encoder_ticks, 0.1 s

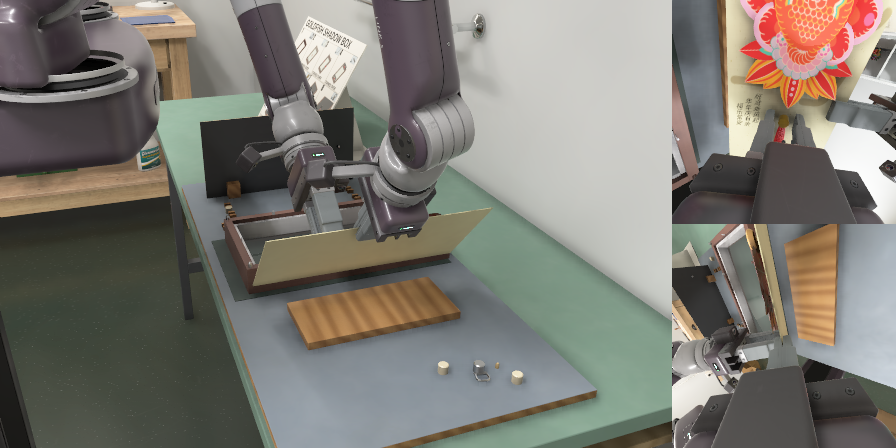R joints 17 31 59 78 60 45 -73, 378 -145 165, -1 65 -76, -1 -76 -65, 0. L joints -21 29 94 40 97 46 -68, 349 -89 123, 2 -77 -64, 2 -64 77, 26. Torso joints 828. Base. Camera 100 -819 524, 30 85 -44, 94 -33 0
2246,2404,2714,2933,2728,2565,1222,0,1814,2375,3116,2509,3153,2568,1275,26,828,0,0,2048

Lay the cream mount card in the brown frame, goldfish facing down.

2246,2403,2715,2934,2729,2565,1221,0,1835,2339,3128,2535,3134,2575,1273,26,829,0,0,2048
